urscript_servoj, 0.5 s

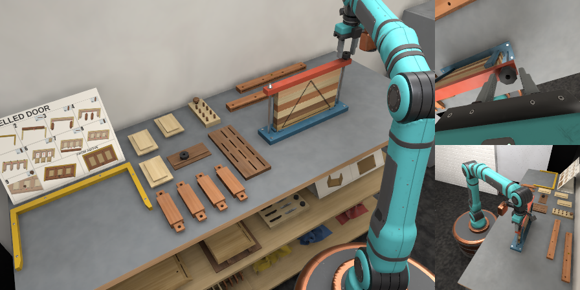R joints 22 8 80 0 92 159, 689 -247 263, 0 0 -100, 0 -100 0, 48. Base. Camera -309 616 915, 72 -22 -66, -35 -93 -8
servoj([0.3756, 0.1349, 1.3955, 0.0036, 1.6047, 2.7688])
rq_move(143)
set_base([0.000, 0.000, 0.0000])

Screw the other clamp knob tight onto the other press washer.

servoj([0.3379, 0.1581, 1.2504, 0.0047, 1.7278, 2.7220])
set_base([0.000, 0.000, -0.0002])
